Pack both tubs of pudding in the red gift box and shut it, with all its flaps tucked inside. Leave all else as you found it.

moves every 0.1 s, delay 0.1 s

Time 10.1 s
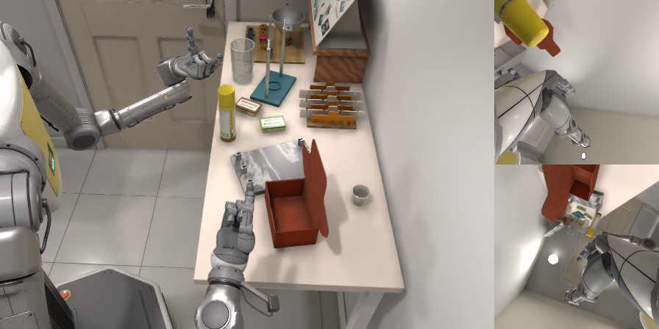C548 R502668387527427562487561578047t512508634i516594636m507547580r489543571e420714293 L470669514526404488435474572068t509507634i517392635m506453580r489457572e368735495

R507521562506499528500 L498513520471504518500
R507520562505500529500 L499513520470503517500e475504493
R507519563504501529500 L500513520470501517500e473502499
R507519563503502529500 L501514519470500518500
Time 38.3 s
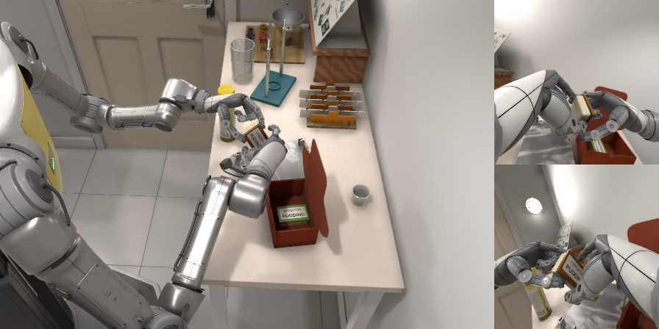C548 R507707460474544586580460545048t511507634i516595635m507547580r489543571e454722335 L503701462559546433419541457029t513482634i516423635m507451568r489453560e377728507

Rt500499499i500497500 Lt500484498
Rt500502500i500494500 Lt500484498
Rt501503500i500494500 Lt500484498
Rt501505500i500494500 Lt499484497
Ri500495500 Lt499484497
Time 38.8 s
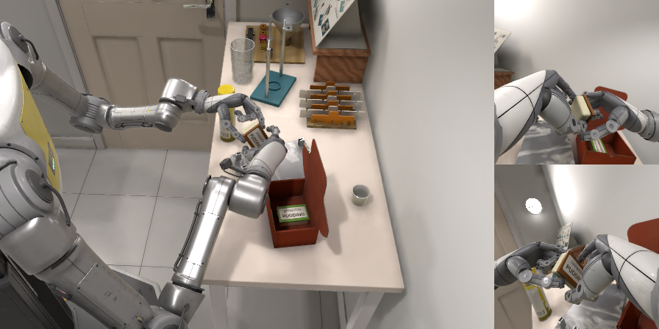C548 R507707460474544586580460545040t512511634i516587635m507547580r489543571e454722335 L503701462559546433419541457028t513482634i516423635m507451568r489453560e377728507

Rt501503500i500495500 Lt499485497
Rt501503500i500495500 Lt499485498
Ri500495500 Lt499485498
Rt501503500i500495500 Lt499484498
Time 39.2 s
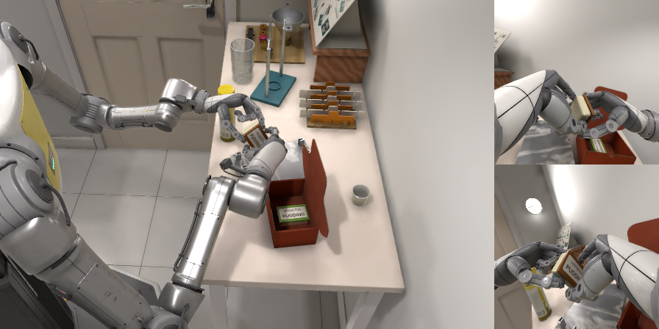C548 R507707460474544586580460545034t513514634i516581635m507547580r489543571e454722335 L503701462559546433419541457029t513482634i516423635m507451568r489453560e377728507

Ri500496500 Lt499484497
Rt501503500i500496500 Lt499484497
Rt501503500i500501500 Lt499484497
Rt500501500i500499500 Lt499485498
Rt500505500i500494499m500500499 Lt499485498
Rt500511499i501488498m500500496r500500497 Lt499485497
Rt501515498i502485497 Lt499484497
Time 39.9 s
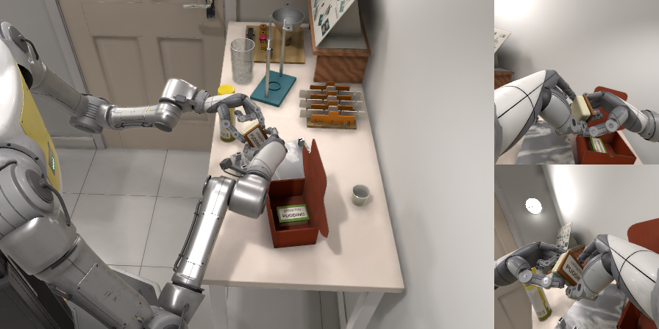C548 R507707460474544586580460545029t513517634i516578635m507547578r489543569e453722335 L503701462559546433419541457028t513482634i516423635m507451568r489453560e377728507

Rt501514498m500500497r500500497 Lt499484497
Rt501515498i502485497m500500497r500500497 Lt499484497
Rt500514498m500500497r500500497 Lt499485498
Rt500514498m500500497r500500497 Lt499485498
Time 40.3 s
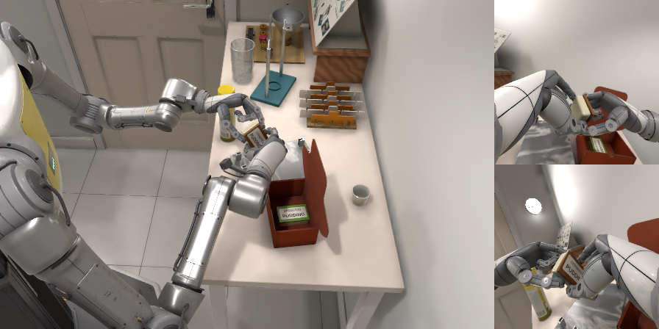C548 R507707460474544586580460545028t513518634i517578635m507547574r489543566e453722335 L503701462559546433419541457028t513482634i516423635m507451568r489453560e377728507

Rt500514498i501485497m500500497r500501497 Lt499485498
Rt500514498m500500497r500501497 Lt499488498i502510498
Rt500514498m500500497r500501497 Lt500496500i501503500
Rt501514498m500500497r500501498 Lt500501500i500499500
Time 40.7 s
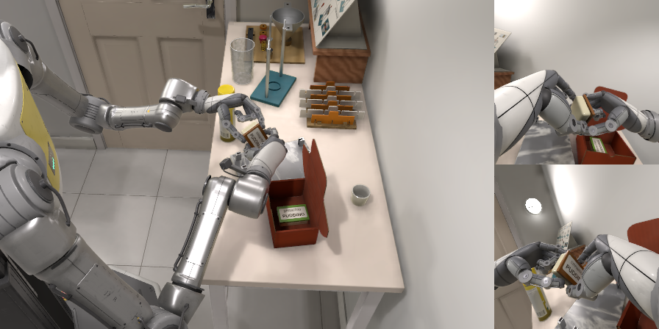C548 R507707460474544586580460545028t513518634i516578635m507547570r489545562e453722335 L503701462559546433419540457029t513483634i517422636m507451568r489453560e377728507

Rt501514498m500501498
Rt501514498m500501498r500502499 Li500499500
Rt500514498 Lt500501500
Rt500514498 Lt500502500i500497500
Rt500514498 Lt499506500i500491500m500501504r500501503
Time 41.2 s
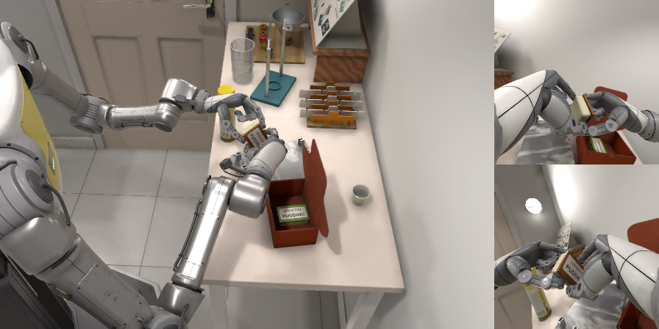C548 R507707460474544586580460545029t513518634i516578635m507548568r489547560e453722335 L503701462559546433419541457033t513485634i516420636m507451568r489453560e377728507

Rt500514498 Lt499506500i500490500m500501506r500503506
Rt500514498 Lt499503500m500500506r500503507
Rt500514498 Lm500500507r500502507
Rt500514498 Lt500498500m500500506
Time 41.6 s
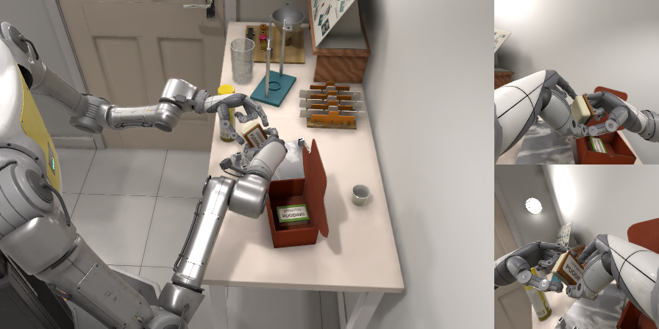C548 R507707460474544586580460545029t513518634i516578635m507548568r489547560e454722335 L503701462559546433419541457042t512490634i516411636m507452574r489456567e377728507

Rt500514498 Lm500501505r500500503
R499498498t500514498 L498498501
R500496496t500514498 L496497503r500500501
R502495492499500499500t500514498 L494495505
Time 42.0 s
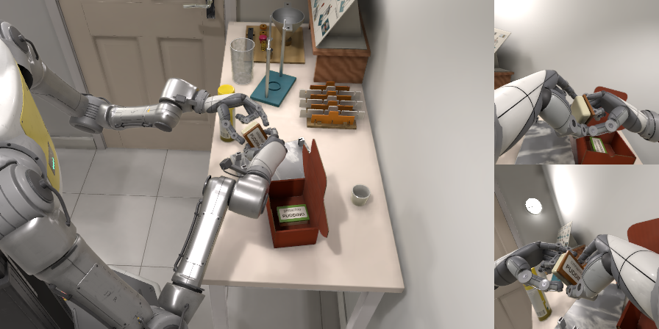C548 R507707459474544586580460545029t513518634i516578635m507548568r489547560e454722334 L502701462559546433419541457040t512488634i516411636m507453580r489456571e376728508

R504495490498499497500t500514498 L492494507
R506498488494499494500t500514498 L491493509
R508501487490498490500t500514498 L491493511t500501500i500502500
R509505487486497486500t500514498 L495493512t501497500i500505500
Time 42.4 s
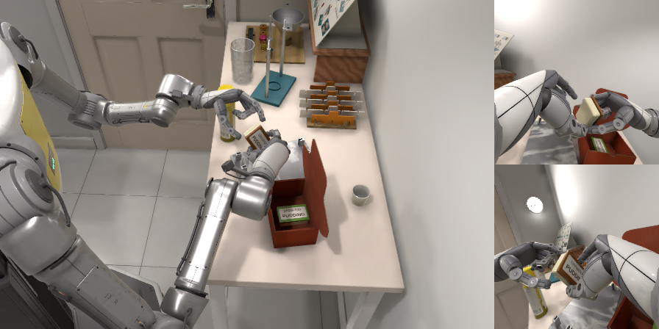C548 R510706454477553581575457550029t513518634i516578635m507548568r489547560e458717328 L499698466559546433419541457040t512488634i516411636m507453580r489457571e374727512

R510507488483495482500t499514498 L501495513500501500500t501494500i500508500
R510509487481493481500t499514498 L511497512500502502500t502491500i500510500
R511509486480492481500t499514498 L520500512501502504500t501491500i500511500
R511510485481490481500t499515498 L527501510501503505500t501492500i500505500
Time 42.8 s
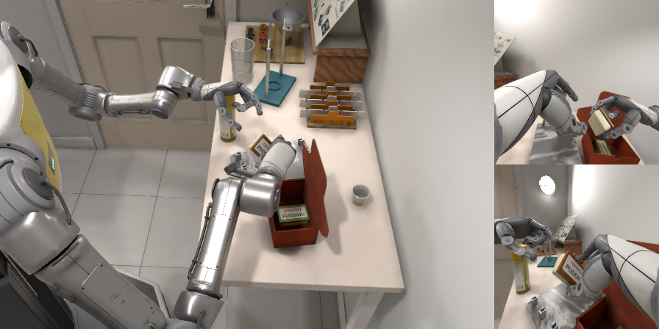C548 R514711448486575565560454565029t513518634i516578635m507548568r489547560e470703321 L502697471557547432418539458028t513481634i516420636m507453580r489457571e378721519

R509509484482488481500t499515498 L530501507502505507500t501492500i500505500
R509509483482487481500t499514498i502485497 L531501504502506510500t500502500
R509509483482487482500t499515498 L531502502503507511500t500498499i501508498m500500499r500500499e540457527
R509510483482486483500t499515498 L530503500503507512500t500499500i500502500m499500500r500500501e541454523
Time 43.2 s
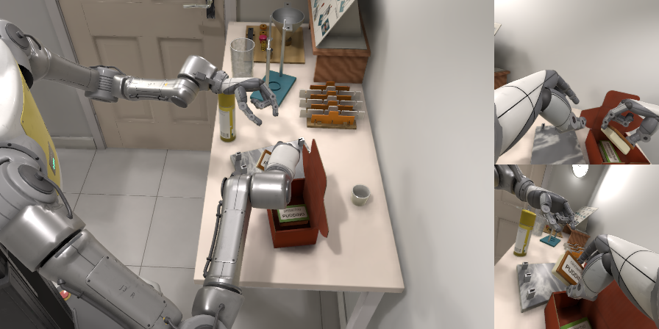C548 R520717440503592538532463587029t513518634i516578635m507548568r489547560e479687317 L517699473543556429410528468019t514476634i517428635m507453580r489457571e393707529

R509511483482485483500t499515498 L530503499503508512500t501496500
R510511484483485482500t499515498 L530503497503508513500t500497501m500500501r500500501
R510512485483485483500t499515498 L529503497503508513500t500499500i500502500
R510512488485486484500t499515498 L527503496502508511500t501493499i501508498m500500499r500500498
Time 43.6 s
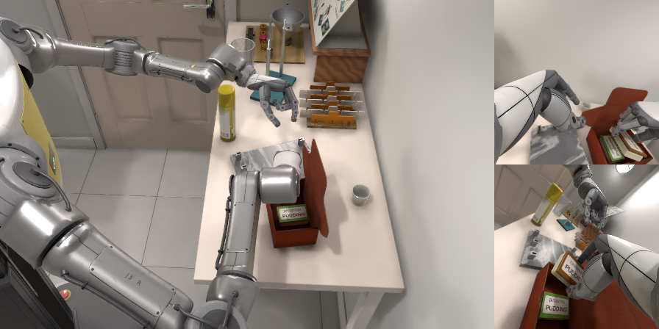C548 R525722433520596518507480598029t513518634i516578635m507548568r489547560e485675316 L528701472526564427403514478015t515473634i517428636m507453580r489457572e410687534

R509511491487488486500t499515498 L523503497502507510500t500499500i499501500m500499500r500500499
R507508494490491489500t499515498 L517502498502505508500t500499500i499498500
R504505497493494493500t499515498 L510500498502503505500m500500501r500500501
R501501500497497496500t499514498 L504500499
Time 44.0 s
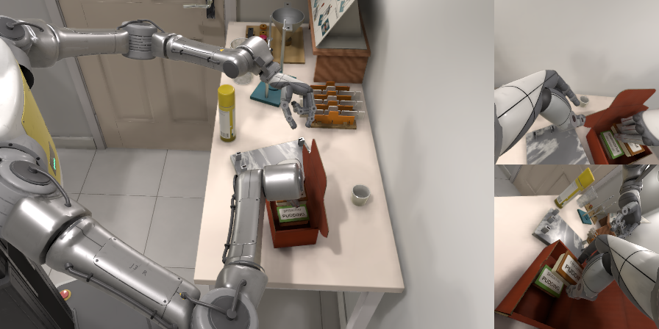C548 R530727428536593505488499599029t513518634i516578635m507548568r489547560e488671319 L537703471509568427401500488013t515470634i516429635m507453580r489457571e421677531

Rt499514498
R498499500t499515498
Rt499515498
R499500500t499514498
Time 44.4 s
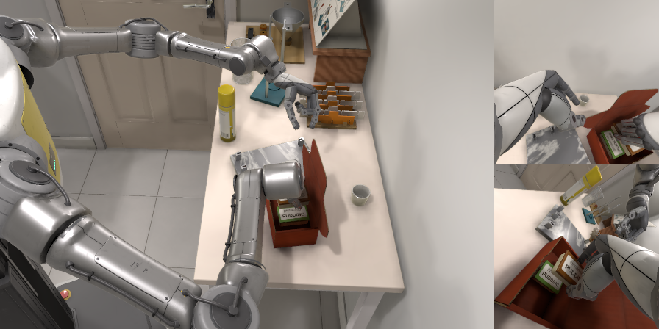C548 R530727428537593505487500599029t513518634i516578635m507548568r489547560e488671319 L538703471509568427401500488013t515470634i516429635m507453580r489457571e422676531

R500505500499501500500t499514498
R500511500t499514498
R501519500500501500500t499515498
R501524501t499515498
